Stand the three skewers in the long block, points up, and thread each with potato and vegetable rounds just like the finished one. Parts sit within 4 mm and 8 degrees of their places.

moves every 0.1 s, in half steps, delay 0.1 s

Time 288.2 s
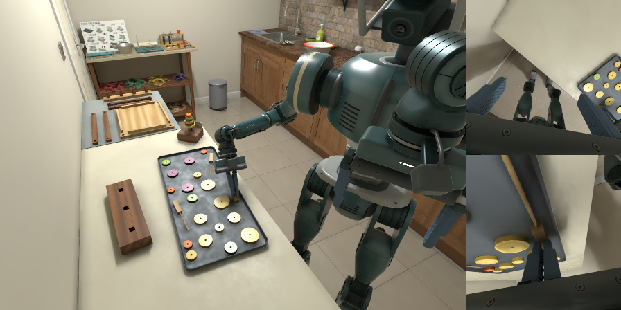C535 R507663426519574436596500529004e557620505 L559572317501600500419500558110e633528316

R489504497
R489502497
R493494498
R497482503502500499526
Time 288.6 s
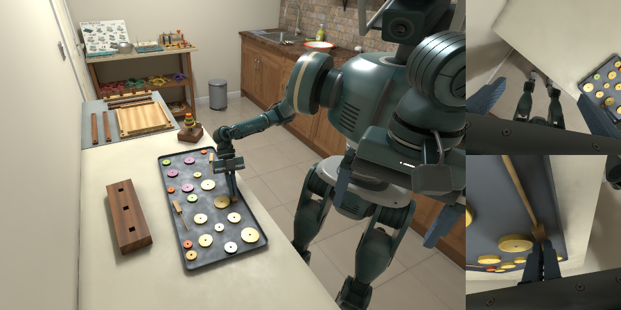C535 R505663426520574436596500529004e555620505 L559572317501600500419500558110e633528316

R497464513
R496456524500500500500
R496464524
R497478519
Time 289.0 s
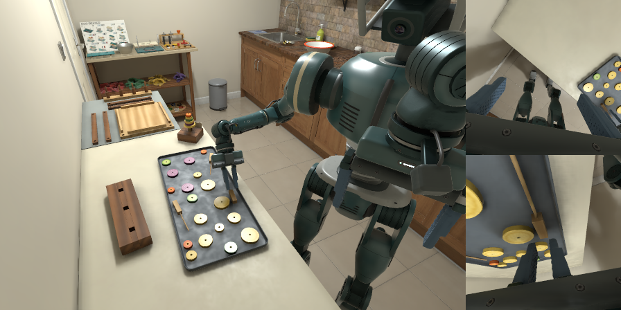C535 R504657428520575436596499529024e554618507 L559572317501600500419501558110e633528316

R499490511
hold
hold
hold
